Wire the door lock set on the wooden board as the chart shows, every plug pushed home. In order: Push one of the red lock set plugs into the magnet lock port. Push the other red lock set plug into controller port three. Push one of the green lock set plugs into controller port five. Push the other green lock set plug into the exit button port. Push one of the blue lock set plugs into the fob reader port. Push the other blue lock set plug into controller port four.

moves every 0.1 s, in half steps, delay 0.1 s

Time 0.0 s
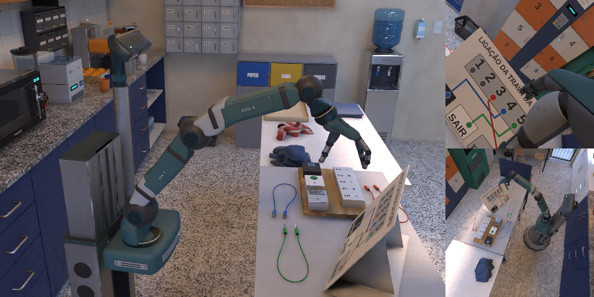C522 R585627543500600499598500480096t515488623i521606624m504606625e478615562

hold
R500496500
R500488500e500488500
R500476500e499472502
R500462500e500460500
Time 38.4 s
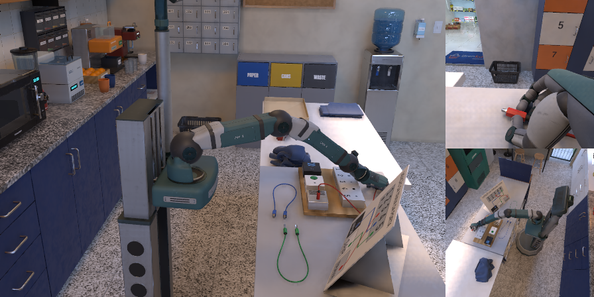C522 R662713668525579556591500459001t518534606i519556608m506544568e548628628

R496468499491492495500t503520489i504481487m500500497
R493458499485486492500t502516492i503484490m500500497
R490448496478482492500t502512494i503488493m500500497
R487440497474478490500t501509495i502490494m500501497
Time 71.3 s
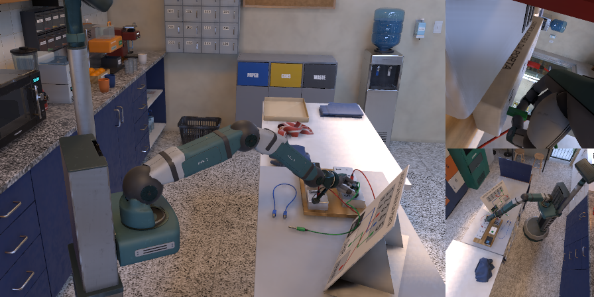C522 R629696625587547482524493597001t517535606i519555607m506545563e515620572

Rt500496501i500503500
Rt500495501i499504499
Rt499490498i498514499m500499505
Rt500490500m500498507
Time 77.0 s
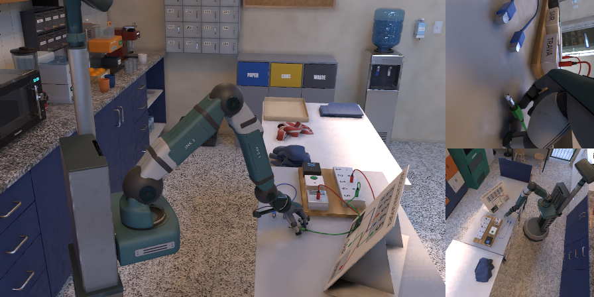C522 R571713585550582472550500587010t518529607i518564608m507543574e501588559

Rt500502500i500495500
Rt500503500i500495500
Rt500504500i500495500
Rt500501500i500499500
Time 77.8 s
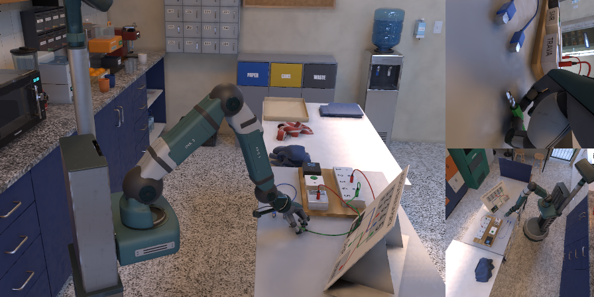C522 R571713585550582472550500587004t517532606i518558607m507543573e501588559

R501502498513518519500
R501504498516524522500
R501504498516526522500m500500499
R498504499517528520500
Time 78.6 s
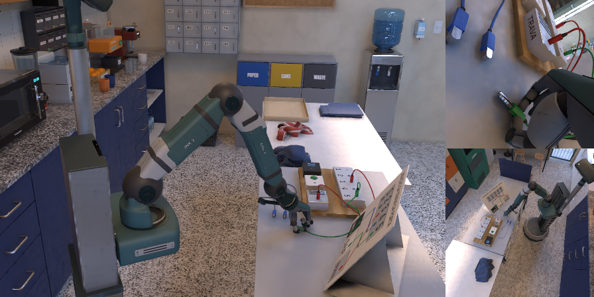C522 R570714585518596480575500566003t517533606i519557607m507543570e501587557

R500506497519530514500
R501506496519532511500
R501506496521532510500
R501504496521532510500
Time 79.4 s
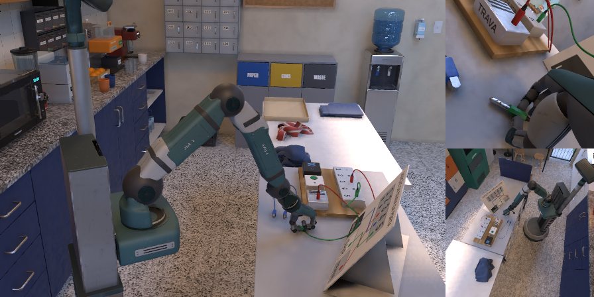C522 R570715586499600506596499527003t517533606i519557607m507543570e501587556

R498504499523532504500
R498504499524530503500
R498504499526530501500
R498504499524528500500
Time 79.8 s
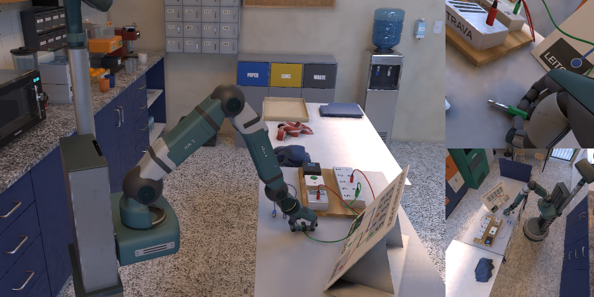C522 R570715586499597523600499505002t517533605i518558607m507543570e502587555

R498504499524526500500
R498504499524524497500
R498504499522522496500
R498504499522522496500
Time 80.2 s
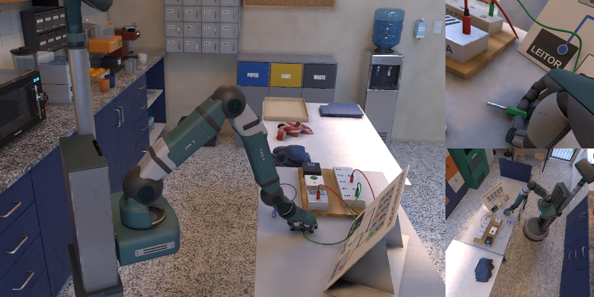C522 R570715586506592539599500486003t517533605i518558607m507543570e503588555

R500506500524522494500
R500506500525520493500
R500506500522518493500
R500506500518514495500
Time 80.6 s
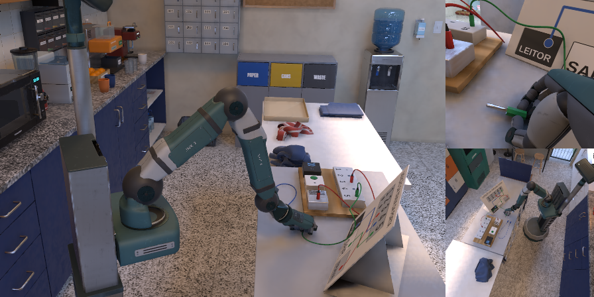C522 R570714587515585550596499473002t517533605i518558607m507543570e504590555

hold
R500504500504502498500
hold
hold
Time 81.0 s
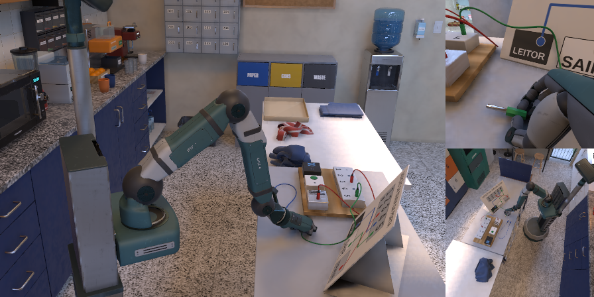C522 R570714587522579558594500465002t517533605i518558607m507543570e506591556

Rt501502500i501497499
Rt502508498i502491496m500500499
R500496500t502514494i503485492m500500498
R500484500t502518490i503482489m500500497
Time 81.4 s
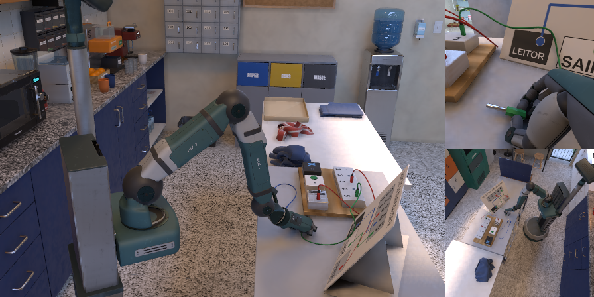C522 R570714587522579558594500465002t518534606i519557607m507543570e506591556

R500470503496496499500t502517490i503485490m500500497
R502460504491492495500t501514493i502488493m500500497
R503444505485486492500t500509496i501492496m500500497
R503428508481480489500m500500497
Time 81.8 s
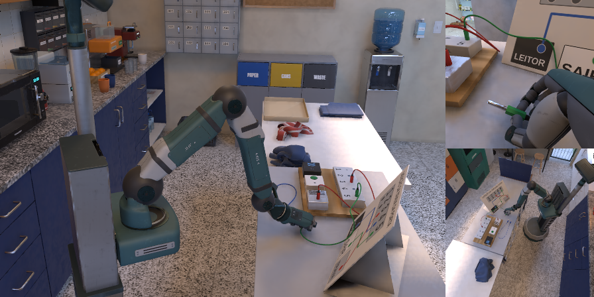C522 R570709587521580556595497468000t518534606i519555607m507543566e502587555

R504414511476478487500
R504410514475476486500m500501498
R505410515473474485500
R504416517473474485500
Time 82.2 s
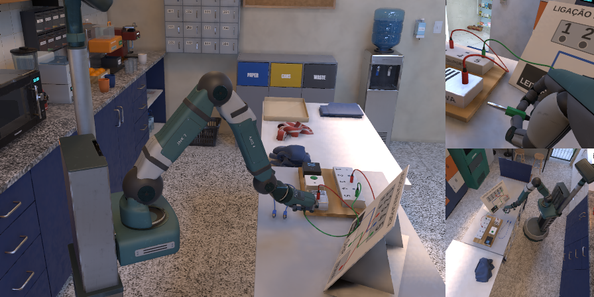C522 R571693589521586546598485484001t518534607i519556608m507544563e491577552

R507424522475474486500
R510436528475474486500
R512450532475474486500
R511458536475474486500
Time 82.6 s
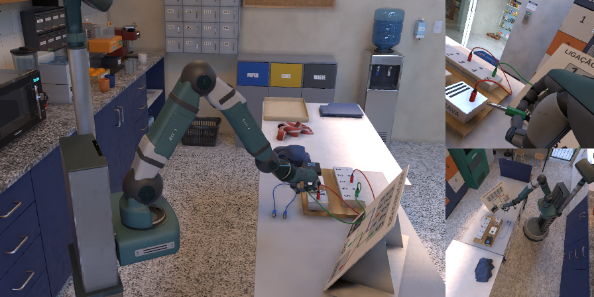C522 R573677592523592533596473506002t518534607i519556608m507544563e481570549

R513468540476474485500
R514474544476474485500
R516482549476474485500
R516486551476474485500
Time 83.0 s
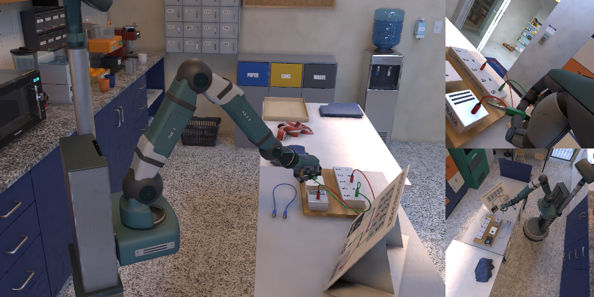C522 R576670600528594521589467530002t518534607i519556608m507544563e479569551

R516492551478474483500
R516494554478474483500
R517498557478474483500
R518498558476474482500
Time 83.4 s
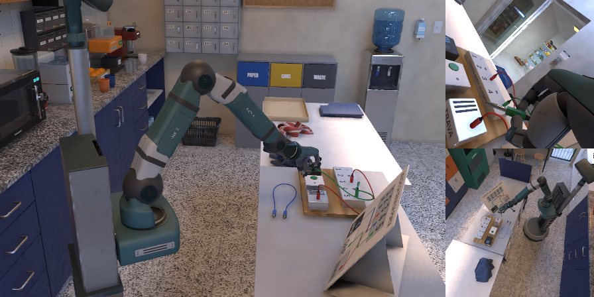C522 R580668610536593511577464552001t518534607i519556608m507544563e481571555

R517500557477474480500
R517500557477474480500
R517500557477476480500m500501500
R518500558477476480500
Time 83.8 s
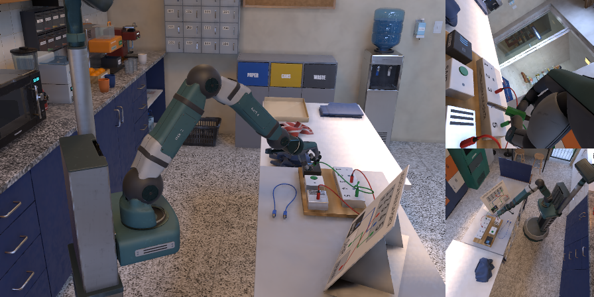C522 R584667621547588503561465571001t518534607i519556608m507544563e485575560

R518500558479476479500
R515500559479476479500t501511494i502490494
R517502557479476479500t502513493i503488493
R517504557477476477500t502515492i503487492
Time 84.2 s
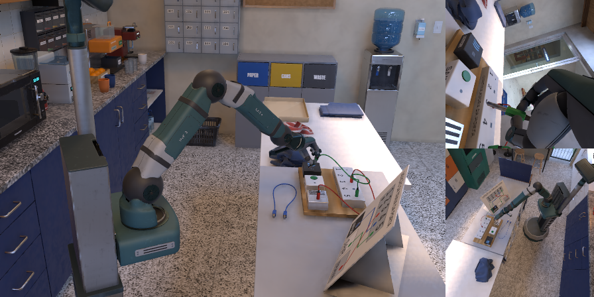C522 R588667633559580498542471586002t518534607i519556608m507545563e489580566

R518510556477478477500t502517490i503485490
R516516554480478477500t502519489i504484489
R513522549482480479500t502519488i504483488
R510526540483482480500
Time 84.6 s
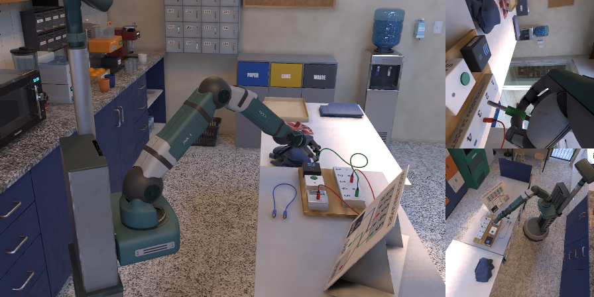C522 R593669645572570497523481595001t518534606i519556607m507545563e492587573

R508534531485486484500t502517490i504484490
R506540521488488487500t501513493i502487493m500500499
R502546513491492489500t501509495i502491495
R501546508492494491500i501492496
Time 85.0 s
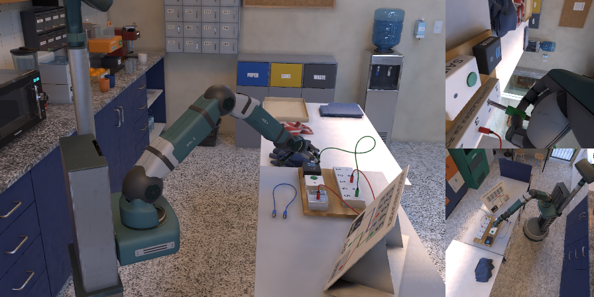C522 R595675651580560497511490599001t518534606i519556607m507545562e496594578

R500546506494494492500t501509495
R499542504495494493500m500500501
R500528503497496495500
hold
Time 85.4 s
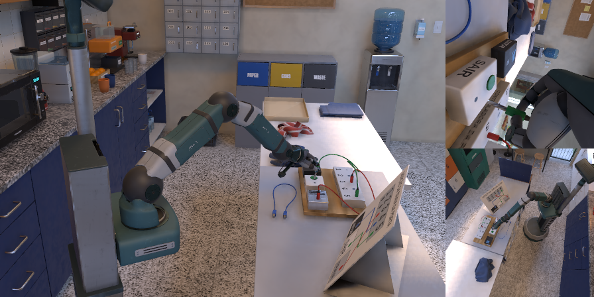C522 R596685653584555498506494600002t518534606i519556608m507545562e498600581

R498500499500500500500
hold
R500500500
hold
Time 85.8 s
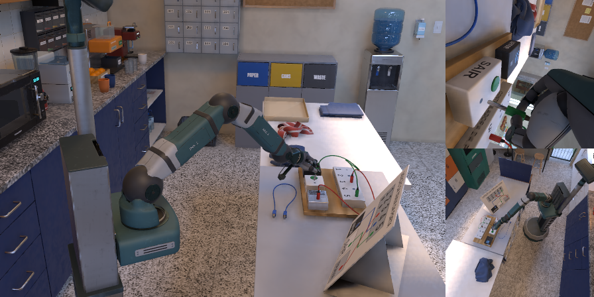C522 R596686653584554498506495600002t518534606i519556608m507545563e499601581

hold
hold
R498502499501498493500
R496504499502496486500
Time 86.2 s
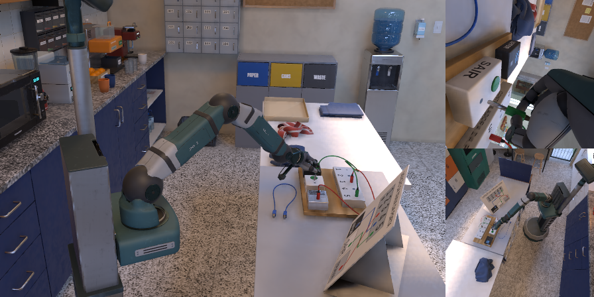C522 R596686653584554498506495600002t518534606i519556608m507545563e499601581

R493506499503496481500
R494504498502496480500
R496508499502496486500
R498508499502498491500
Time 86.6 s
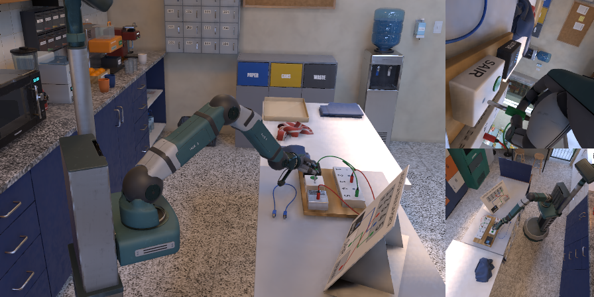C522 R595686653591542501502493600002t518534606i519556608m507545563e499602582

R500510500
R500510500
R500510500
R500510500
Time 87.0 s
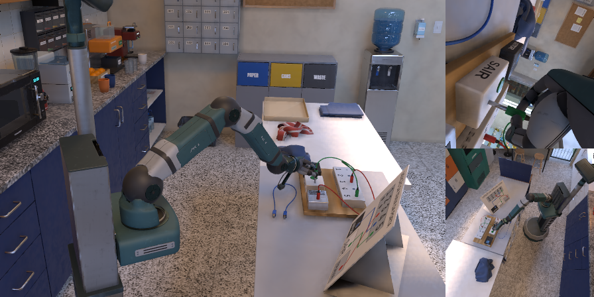C522 R595689653592540502501492600002t518534606i519556608m507545563e500604582

Rt500508496i502491495
hold
hold
R498502499
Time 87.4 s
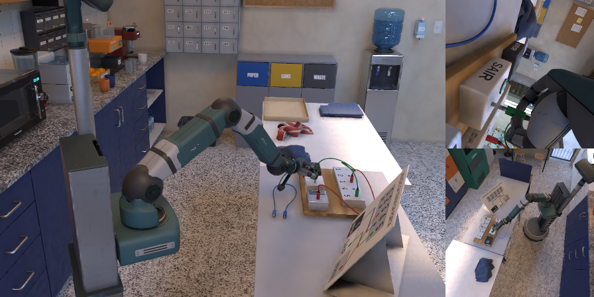C522 R595690653592540502501492600002t518534606i519556608m507545563e500605583

R498506499
R498510499501500498500
R500510497
R500512497t501510496i502490494
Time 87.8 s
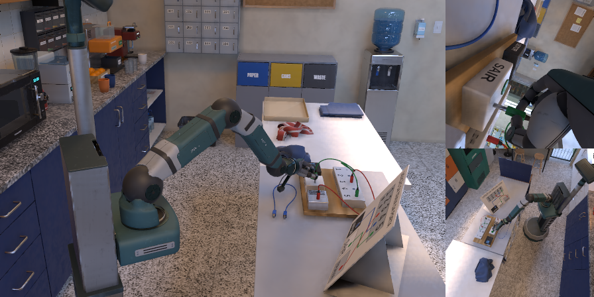C522 R594691653592539503501491600002t518534606i519556608m507545563e500605583

R500514497t501512494i502488492
R500514497t502513493i501486491
R500516497t502515492i500484489
R498512499t504517491i503483489
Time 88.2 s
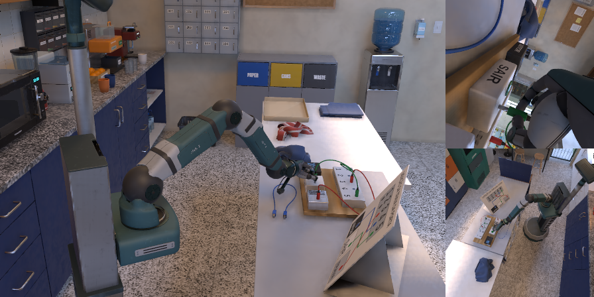C522 R594692653592540502501491600001t517535606i519556608m507545563e501606583

R500514500t504518489i504482487
R500516500
R498518499t504518490
R498520499
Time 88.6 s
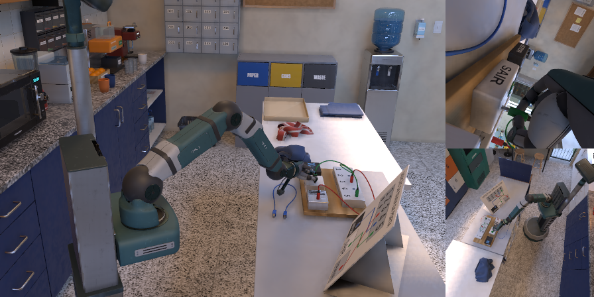C522 R594693653592539503501491600001t516535606i519556608m507545563e501608584

R498522499
R500524497
R500526497
R501528498
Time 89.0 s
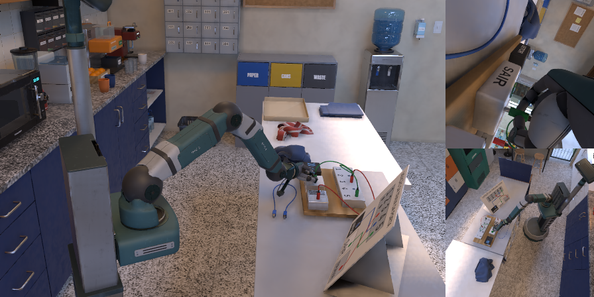C522 R594695653592539503501491600000t515535606i519556608m507545563e502608584

R498522499
R498518499
hold
hold
R501508498
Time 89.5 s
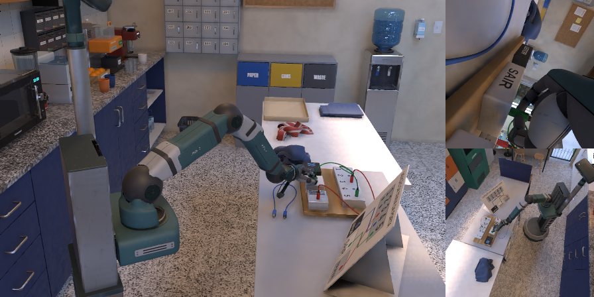C522 R594696653592539503501491600000t515535606i519556608m507545563e502610584

R501502498
R501500498t506518490
Rt504514493i503486491
Rt501505498i501495498
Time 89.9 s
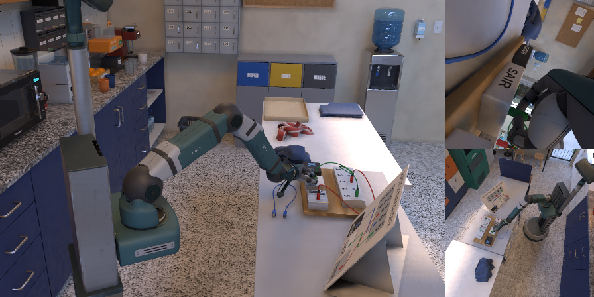C522 R595696653592540502501491600001t516535606i519556607m507545563e502609584

R500502500t499499500i500501500
Rt499496501i499503500
Rt499495501i499504499
Rt500490499i498514499m500499505
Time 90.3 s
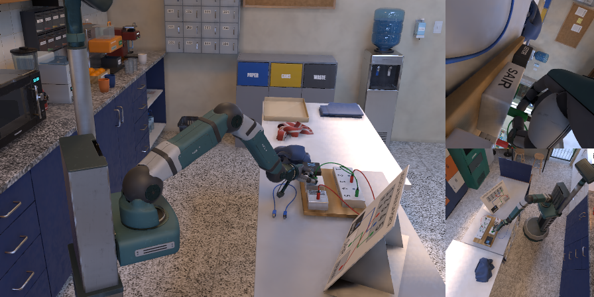C522 R594696653592540502501491600004t515533606i518558608m507545563e502609584

Rt501491500m500498507
Rt502495500i499508500m500498507
Rm499500506
Rm499500505
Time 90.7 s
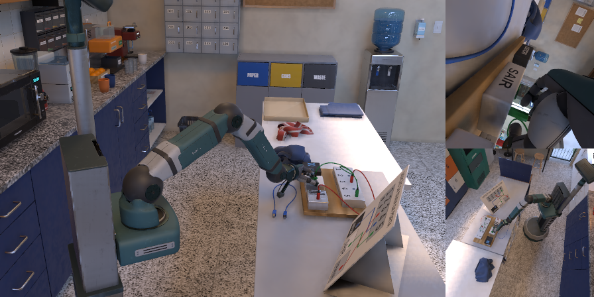C522 R595696653592540502501491600019t516523606i517571607m507543569e502609584

hold
hold
R487488499t500502499i500499500
R474476499500498500500t501506498i501495498m500500498
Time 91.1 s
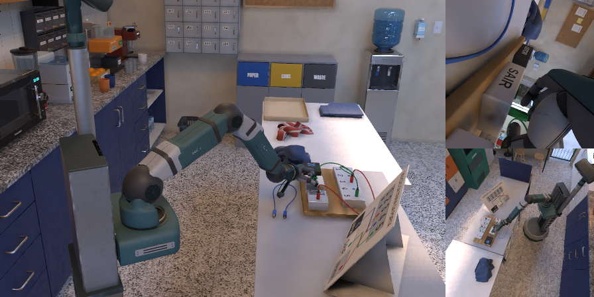C522 R595696653592540502501491600019t517523607i517571607m506543574e502609584

R469466499500496500500t500502499i500498499m501500500
R470462498t500506498i501494498m500500498
R472452499500498500500t500499501i500499501m500500501
R472444499500498500500t500504499i500495499m500500498
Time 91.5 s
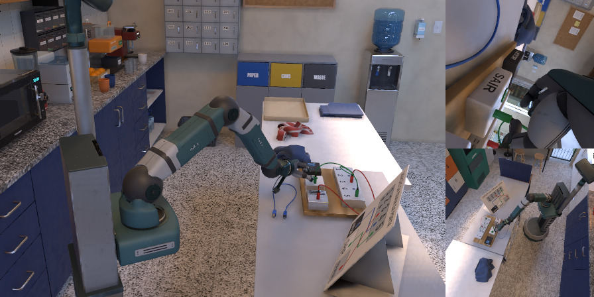C522 R589690653592540504499491600013t517528605i517567606m506543573e498602583

R476448497500498500500t500496502i499503502m500500502
R483460498t500497501
R490478499
hold
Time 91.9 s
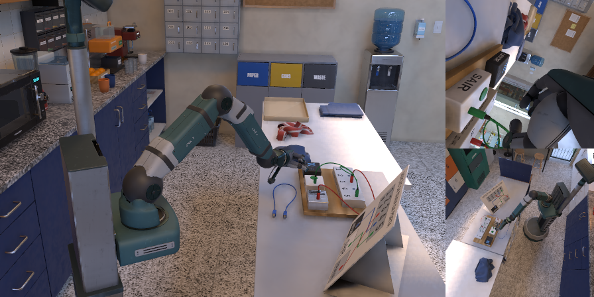C522 R584680652592539506497491600014t517527606i517567607m506543574e493594580

R500500500500500500500
hold
hold
Rt500497504i499504506
Rt501488514i498515515
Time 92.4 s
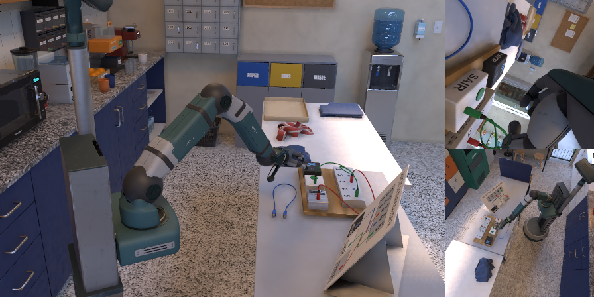C522 R583679652592540506497491600015t517526606i517569608m506543574e493593580

Rt500475518i498528516
Rt499468512i500531508
Rt500475503i501520501
Rt498487499
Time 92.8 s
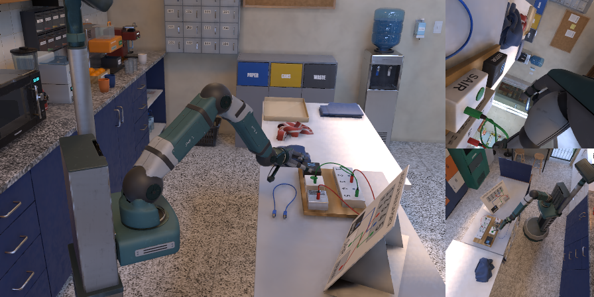C522 R583679652592540506497491600061t517497625i515601625m506543574e493593580

Rt498494498
Rt498498499
R500498500t499506501i499495501
R497490497503502508500t500514502i500488502
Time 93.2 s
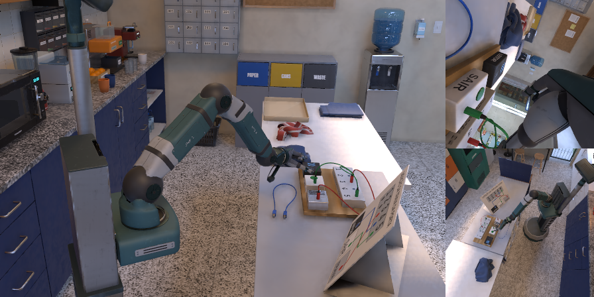C522 R583679652592540506497491600072t515488623i516605624m506543574e493593580

R497480495510506516500t500514501i500487501
R495470490516510524500
R494466489517512529500t500505500
R489468485519514530500i500494499
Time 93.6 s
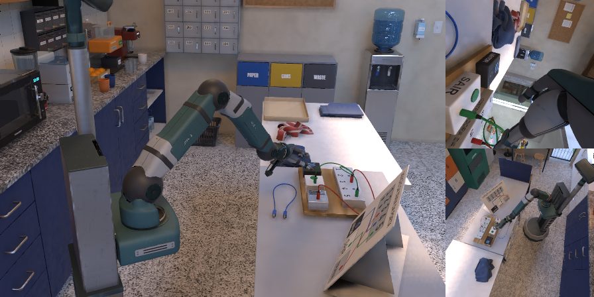C522 R582675651586551505504483599048t515504627i515590626m506543574e491589578

R486474482519514530500t500502498i500490500
R483480477519516530500t500508500i500489500
R481482473518516531500t500511500i500489500
R478486470518516531500t500511500i500488500
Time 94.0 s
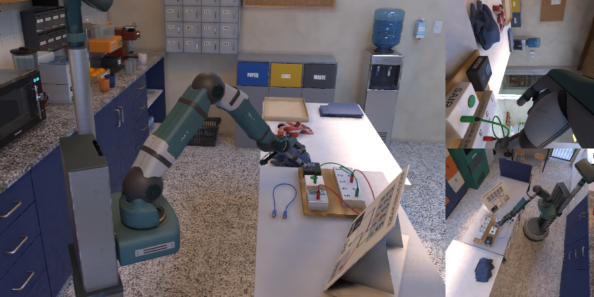C522 R578671647574568505519472594038t515509625i515579626m506543574e487583573

R478490470519518530500t500509500i500494500
R477492469519518530500t500509500i500494500
R477492469517518529500t500505500i500498500
R475494468517520529500t501506499i501488498m500500499
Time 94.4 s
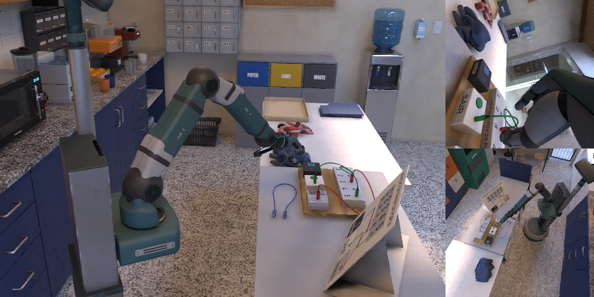C522 R573669641558581507538466586022t515520625i516570626m506543574e483578568

R475498465517520529500t500504500i500499500m500501500
R473498463519522527500t500509498i500491498m500500499
R473496463517522526500t499502500i499504500m500500501
R473498463516522527500
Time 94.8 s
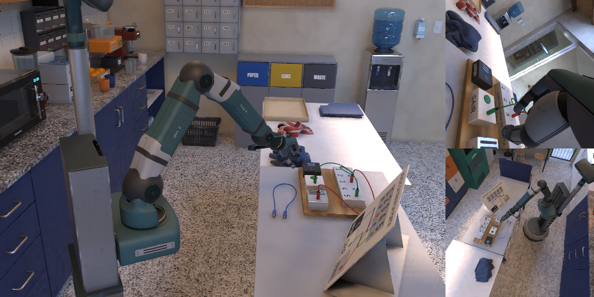C522 R566669634542590511557465574011t515527624i516563625m506543574e479573564

R475500465516522527500
R475500465517524526500
R475502465517524526500t500499500
R475504465516524524500
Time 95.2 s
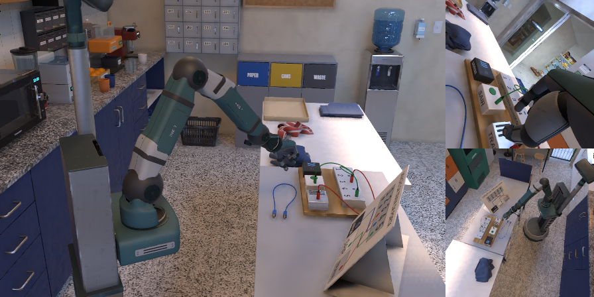C522 R560668627526595517574469559015t515526624i515568625m506543575e475569559

R475508465516524524500
R475512465516526524500
R477518466516526524500
R478526467516526524500
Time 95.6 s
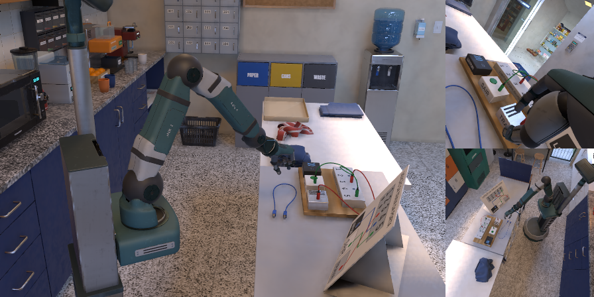C522 R554671620513596525588477541016t515525624i515568625m506543575e472567555

R478534470514526523500
R481544473514524520500
R486554477513522519500
R490564484510518516500
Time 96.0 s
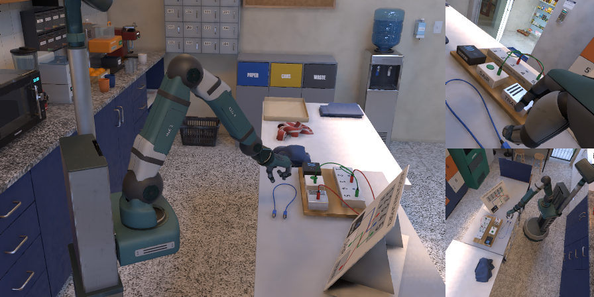C522 R549678615503594534597488522016t515525624i515568625m506543575e472567554

R495566490508514512500
R498566493506512508500
R500564494506510508500
R498562496505510507500
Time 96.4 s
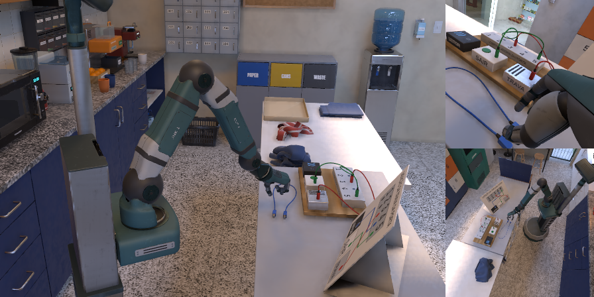C522 R548692613499592540599496512016t515525624i515568625m506543575e480572559

R498554496505508507500
R500532497
hold
hold
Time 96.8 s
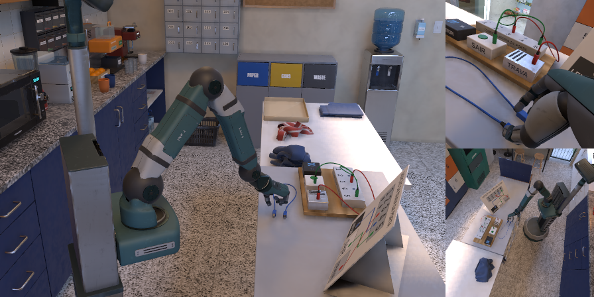C522 R548701613498591542600500507016t515525624i515568625m506543575e486577563

hold
hold
R500516500
R501530498502502501500
R501534498
